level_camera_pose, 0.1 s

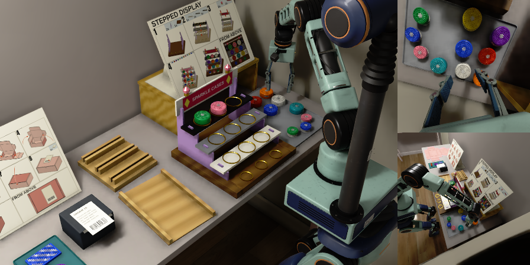R 304 1119 1763, 0 100 -1, -97 1 22, 67. Base. Camera 1206, -1 61 79, 100 1 0
R576780691500600499403501522067 B500500500

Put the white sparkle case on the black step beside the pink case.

R576785691500600500403500522067
